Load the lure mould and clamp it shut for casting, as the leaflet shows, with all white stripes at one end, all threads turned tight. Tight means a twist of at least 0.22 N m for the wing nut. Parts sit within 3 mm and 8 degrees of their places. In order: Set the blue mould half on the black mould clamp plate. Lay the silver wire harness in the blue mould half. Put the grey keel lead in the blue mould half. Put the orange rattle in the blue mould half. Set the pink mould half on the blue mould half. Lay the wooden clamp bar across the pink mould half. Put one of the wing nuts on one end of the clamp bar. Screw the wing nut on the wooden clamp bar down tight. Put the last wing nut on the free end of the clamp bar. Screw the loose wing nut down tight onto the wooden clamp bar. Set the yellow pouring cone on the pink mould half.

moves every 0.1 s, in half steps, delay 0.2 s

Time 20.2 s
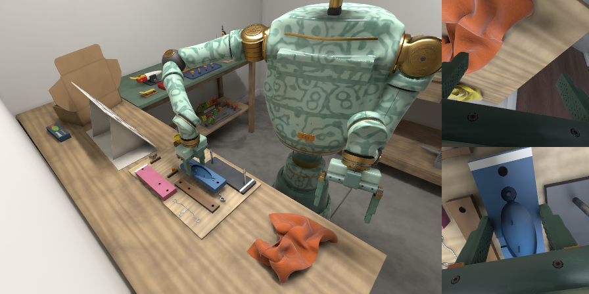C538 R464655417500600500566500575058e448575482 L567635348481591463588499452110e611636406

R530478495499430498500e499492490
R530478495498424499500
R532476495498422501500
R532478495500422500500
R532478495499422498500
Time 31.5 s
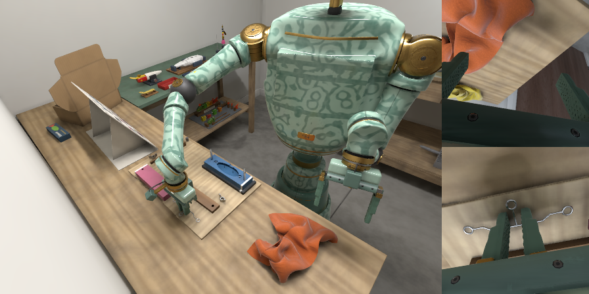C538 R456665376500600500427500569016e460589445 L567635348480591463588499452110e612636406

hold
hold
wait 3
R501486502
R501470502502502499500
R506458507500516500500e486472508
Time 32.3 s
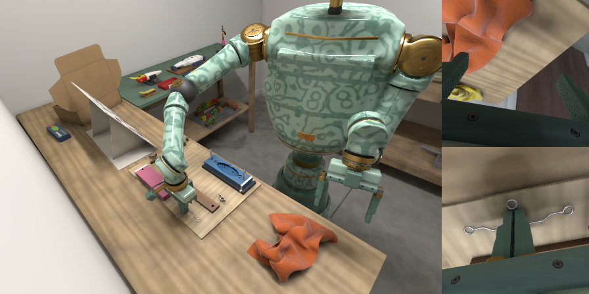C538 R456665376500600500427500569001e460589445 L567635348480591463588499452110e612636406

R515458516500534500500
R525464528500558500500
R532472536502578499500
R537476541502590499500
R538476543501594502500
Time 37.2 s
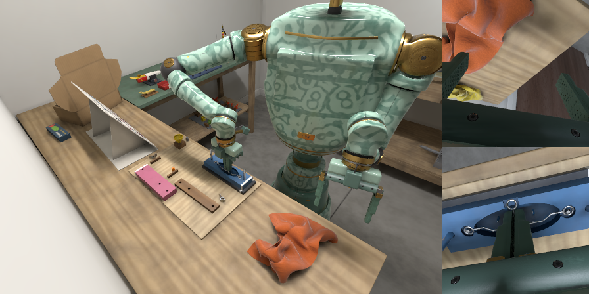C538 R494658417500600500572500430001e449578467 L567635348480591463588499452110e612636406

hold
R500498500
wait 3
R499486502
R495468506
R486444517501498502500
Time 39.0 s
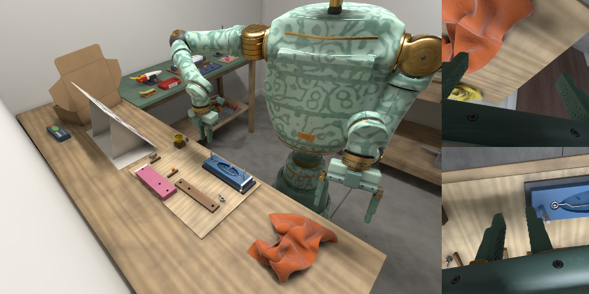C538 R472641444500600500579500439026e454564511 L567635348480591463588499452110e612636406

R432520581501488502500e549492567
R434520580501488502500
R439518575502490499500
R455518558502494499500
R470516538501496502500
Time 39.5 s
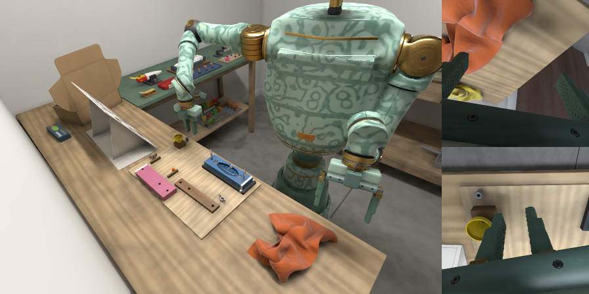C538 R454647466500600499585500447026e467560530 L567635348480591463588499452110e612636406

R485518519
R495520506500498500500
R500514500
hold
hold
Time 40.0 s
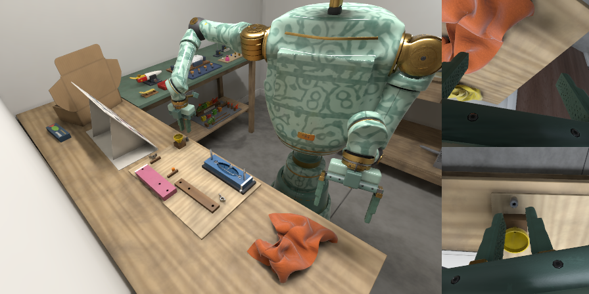C538 R447652475500600500587500450026e470559533 L567635348480591463588499452110e612636406

hold
hold
R499510502e501508502
R499522502
R499536502
R501544502
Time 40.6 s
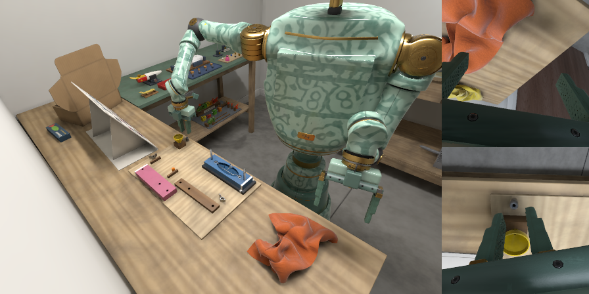C538 R447653475500600500587500450026e470560533 L567635348480591463588499452110e612636406

R500538500
R500524500
R500510500
hold
hold
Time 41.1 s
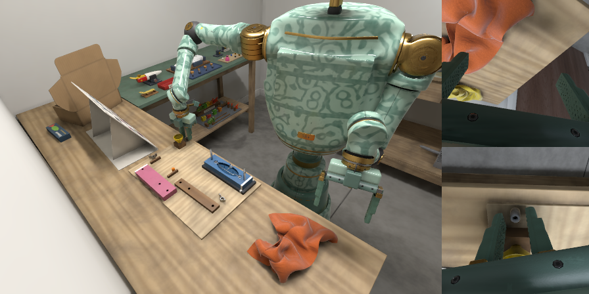C538 R447662475500600500587500450026e466562528 L567635348481591463588499452110e612636406

R500500500500500500482
hold
hold
hold
hold
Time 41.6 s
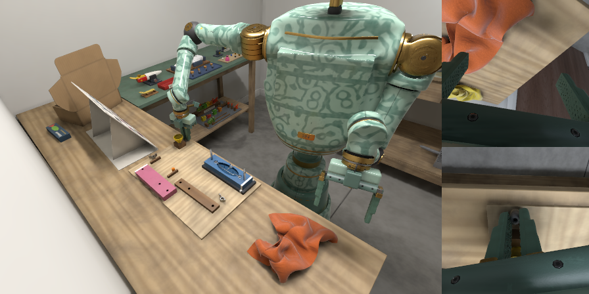C538 R447663476500600500587500450011e465562528 L567635348480591463588499452110e612636406

R502498499500500500497
R502498499500500500504
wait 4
R500486500
R502468499
R505442496e525494528
R511426488500498500500
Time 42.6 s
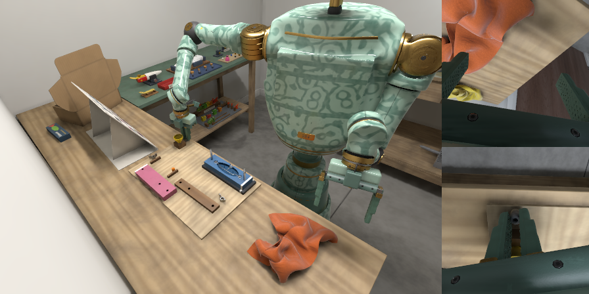C538 R447662475500600500587500450011e466562529 L567635348481591463588499452110e612636406

R518432478500496500500
R526450469500496500500
R539466451500494500500
R554476436500492500500
R565480424500490500500
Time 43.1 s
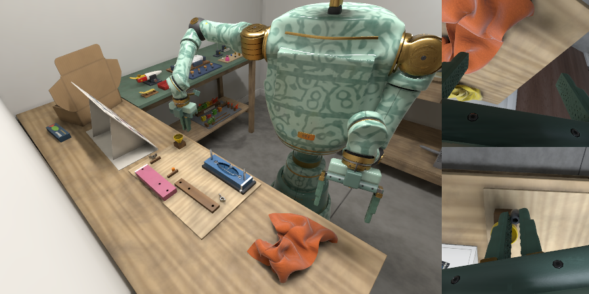C538 R451646471499600500588500452011e470559533 L567635348480591463588499452110e612636406

R568480419500490500500
R568480419500490500500
R568480419499490498500
R570482420499490498500
R569486419500490500500
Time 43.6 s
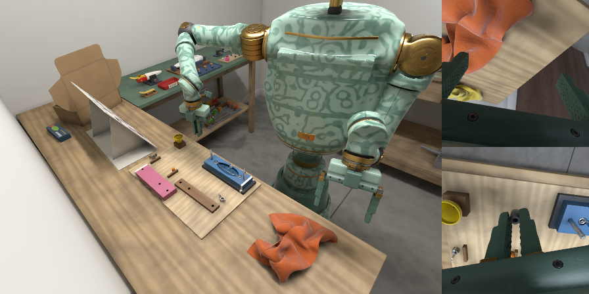C538 R466641452499600500591501459011e459561519 L567635348481591463588499452110e612636406

R569494419500490500500e461520378
R568506419499490498500
R564524422499492498500
R564542427499492498500
R557548433498492501500
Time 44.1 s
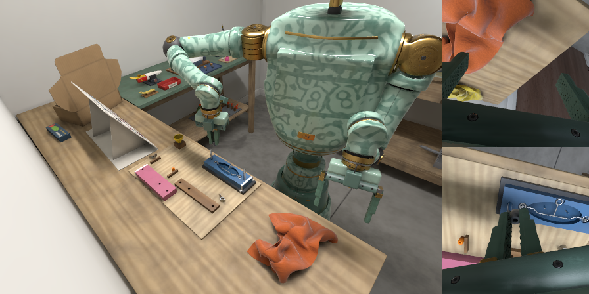C538 R484639430499600500595501468011e448567490 L567635348481591463588499452110e612636406

R549548441498492499500
R536538460
R520526477
R508514491500498500500
R501504498500498500500
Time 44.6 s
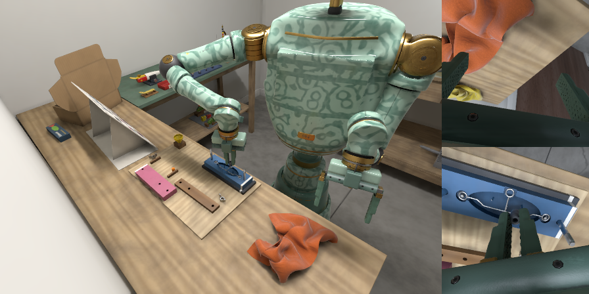C538 R497650414500600500597500474011e449576464 L567635348481591463588499452110e612636406

R500500500
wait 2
R501500502
R501504502
R501506502
R500508500
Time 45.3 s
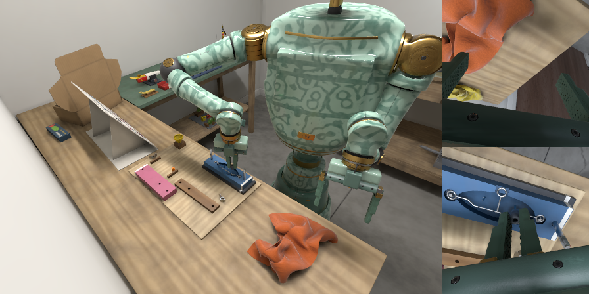C538 R498651413500600500597500475011e450577462 L567635348480591463588499452110e612636406

R500508500
R501508502
R501508502
R502510499
R502510499
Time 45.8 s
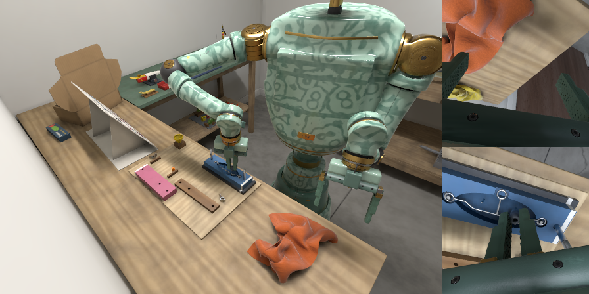C538 R498654413500600500597500475011e450578462 L567635348480591463588499452110e612636406

R500508500
R500508500
R500508500
hold
hold
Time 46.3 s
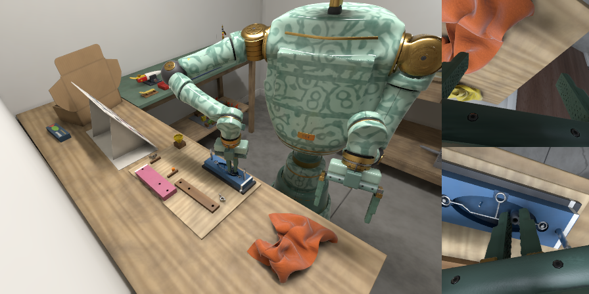C538 R498656413500600500597500475011e451580462 L567635348480591463588499452110e612636406

hold
R501500502500500500510
R501500502500500500509
hold
hold
hold
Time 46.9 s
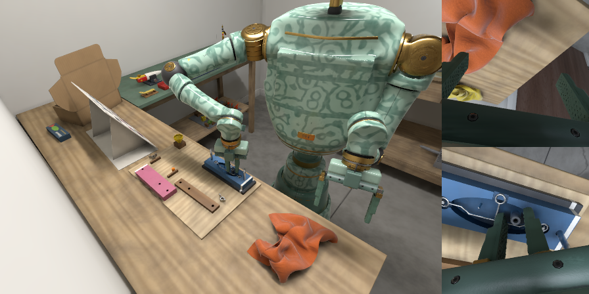C538 R498657413500600500597500475020e451580462 L567635348480591463588499452110e612636406

hold
R498486501
R492474500
R472472504500498500500
R453478510500494500500
R427488516500490500500
R409496517500488500506
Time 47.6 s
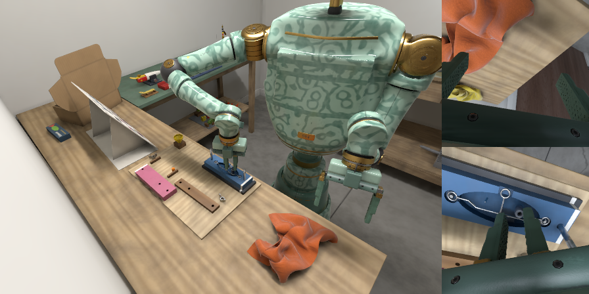C538 R496653413500600500597500475020e450577464 L567635348480591463588499452110e612636406

R399500518500488500500
R398500520500488500500
R398500520500488500500
R397500519500486500500
R397502519500486500500
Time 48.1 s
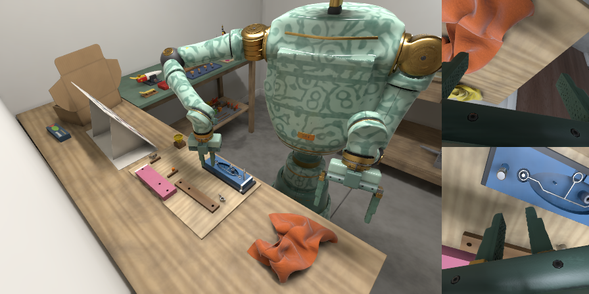C538 R473651418500600500599500485026e448573481 L567635348480591463588499452110e612636406

R399500518499486502500
R409500517499488502500
R423500515501490502500
R445500512
R468500505500496500500
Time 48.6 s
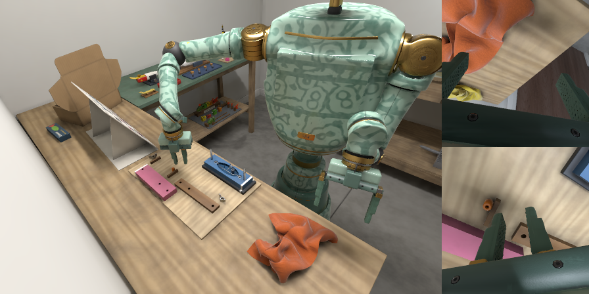C538 R447652423500600500600500497026e448570490 L567635348480591463588499452110e612636406

R486498502
hold
hold
hold
hold
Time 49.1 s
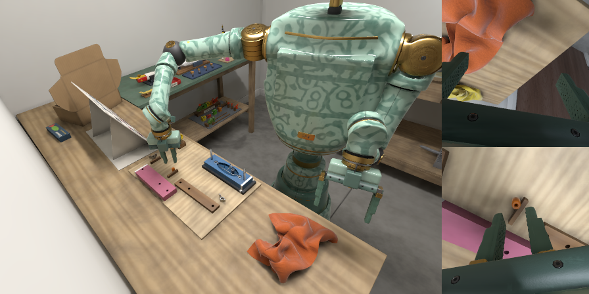C538 R438652425501600500600499500026e449570491 L567635348480591463588499452110e612636406

R502512501
R502524501
R502538501
R502544499
R502538501
R502524501e499502490
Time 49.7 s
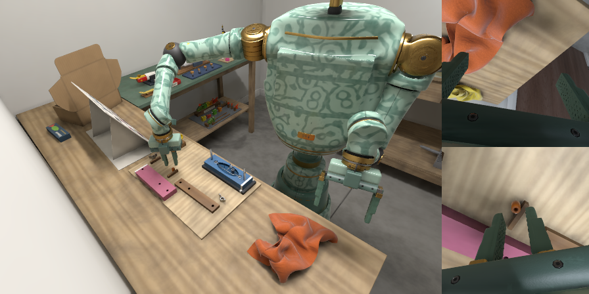C538 R439656425500600500600500500026e449572490 L567635348480591463588499452110e612636406

hold
R500500500
hold
R500500500500500500482
hold
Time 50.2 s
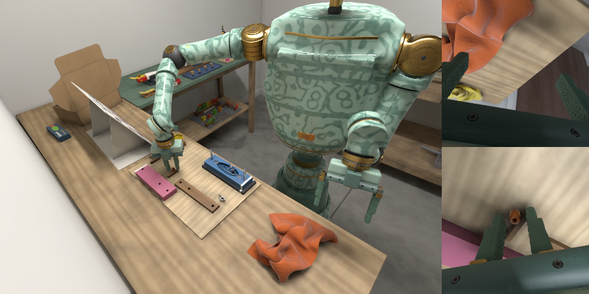C538 R439662425500600500600500500026e448573488 L567635348480591463588499452110e612636406

hold
hold
R500498500500500500496
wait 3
R502488501
R506472500501498502500
R523458499500490500500
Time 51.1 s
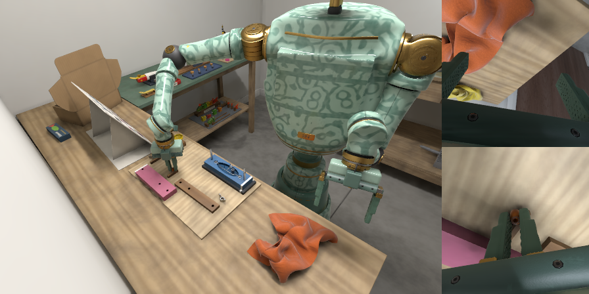C538 R439662425500600500600500500012e448573487 L567635348480591463588499452110e612636406

R545452497500480500500
R567450494500470500500
R584454494500462500500
R592456493500460500500
R596458494499460498500
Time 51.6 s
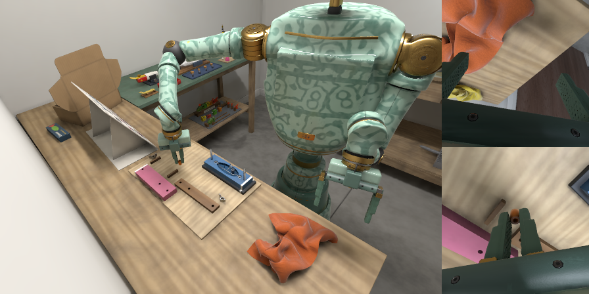C538 R450651424499600500599501517012e449570491 L567635348480591463588499452110e612636406

R596460494501458498500
R594466495502458499500
R588488494502462499500
R580512495499466498500
R572534495499468498500
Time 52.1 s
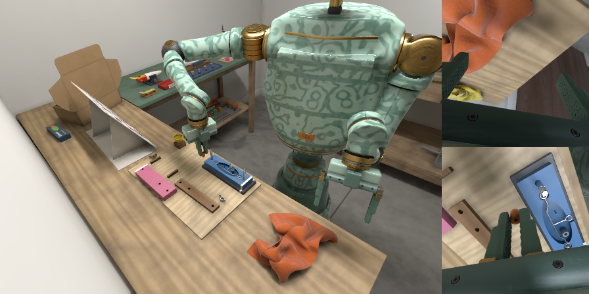C538 R474641422499600500586501551012e448569488 L567635348481591463588499452110e612636406

R566546497499472498500e501522449
R548540498500480500500e502520460
R529526498500488500500
R513512500
R504504501
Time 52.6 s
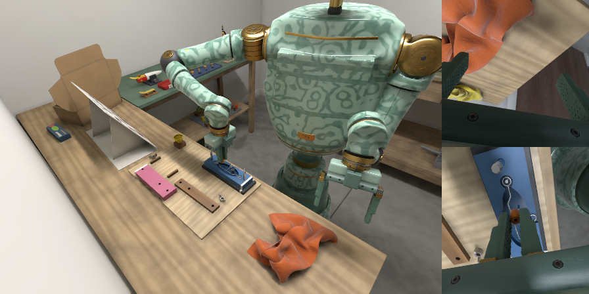C538 R490650421499600500571500570012e448574476 L567635348480591463588499452110e612636406

hold
R500500500
hold
R498502501
R499504502
R499506502
R499508502
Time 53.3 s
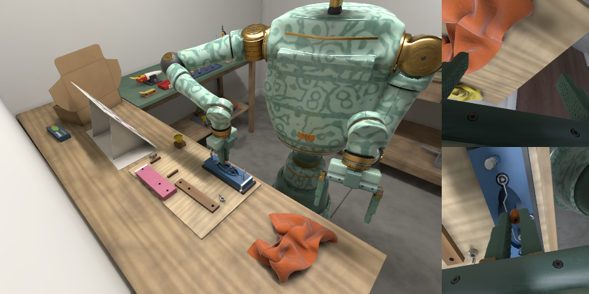C538 R490651420500600500570500571012e448576475 L567635348480591463588499452110e612636406

R500510500
R500510500
R500510500
R500510500
R500512500
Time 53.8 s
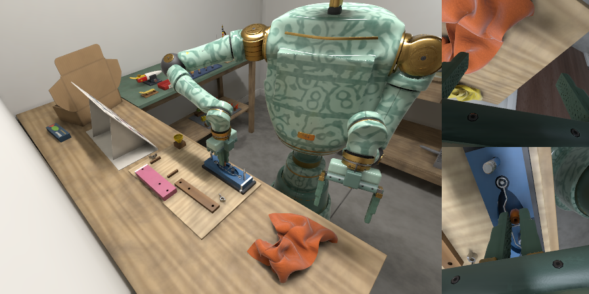C538 R490654421500600500570500571012e448577475 L567635348480591463588499452110e612636406

R500510500
hold
hold
R500500500
hold
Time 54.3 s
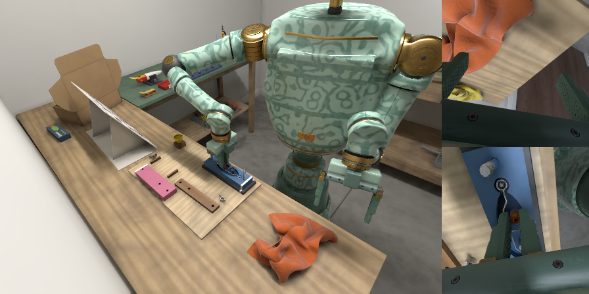C538 R490656421500600500570500571012e449578475 L567635348480591463588499452110e612636406

R500500500500500500510
R500498500500500500508
hold
hold
R501500502
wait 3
R498486501500502500500
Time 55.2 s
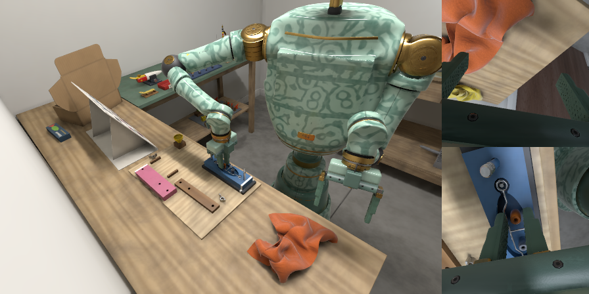C538 R490656421500600500570500571020e449578475 L567635348480591463588499452110e612636406

R494472500500508500500
R482470497500524500500
R468480497500544500540
R448488495500564500540
R438494494500578500540
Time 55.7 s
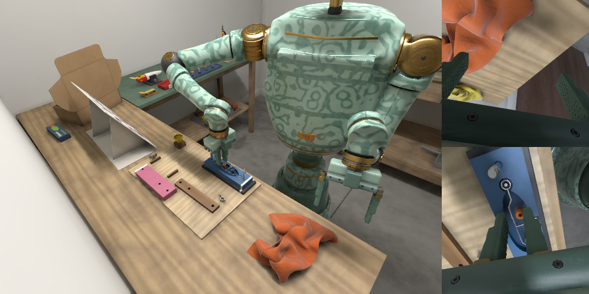C538 R488652420500600500578500562020e448576476 L567635348480591463588499452110e612636406

R431498494500588500516
R429498492501590502500
R429496492501590502500
R431496492500588500500
R431498494500588500500
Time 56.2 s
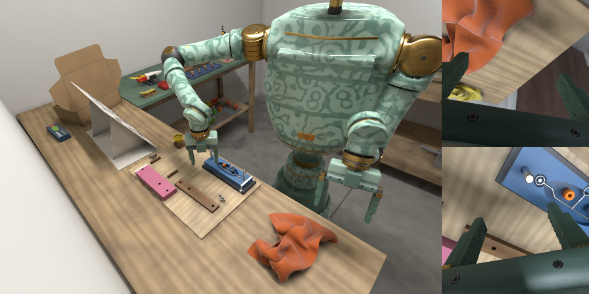C538 R471650419500600500600500493076e448573483 L567635348480591463588499452110e612636406

R429498494501588502500
R429496492501590502500
R431496492501590502500e499490496
R431496494500588500500e498490494
R431496492501588502500
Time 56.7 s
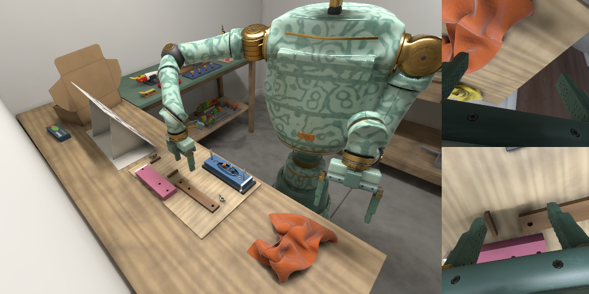C538 R452650417500600500564500423076e448571485 L567635348480591463588499452110e612636406

R429498494501590502500
R431498492501590502500
R431496492499588502500
R431496494499586502500
R436496494500582500500
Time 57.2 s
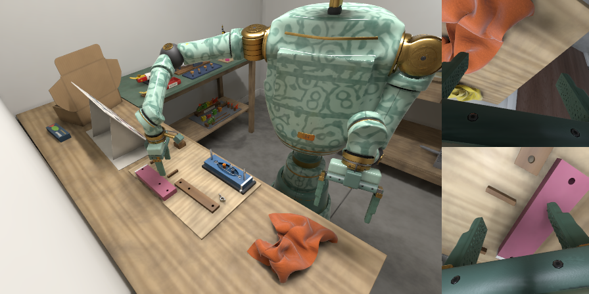C538 R434649415500600500488500401076e448570482 L567635348480591463588499452110e612636406

R444498494500572500500
R459498496501552502500
R476498497501530502500
R489498499501514502500
hold
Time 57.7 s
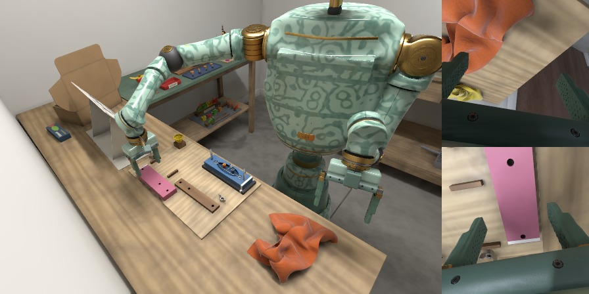C538 R420649414500600500432500426076e447571477 L567635348480591463588499452110e612636406

hold
R505506496
R512516492
R521530485
R524540482e504510478
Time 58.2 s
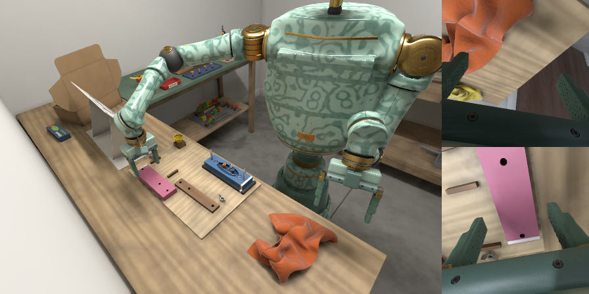C538 R419649413500600500430500429076e447571476 L567635348480591463588499452110e612636406

R519546486
R510542491498500501500
R505534496
R502520499
hold
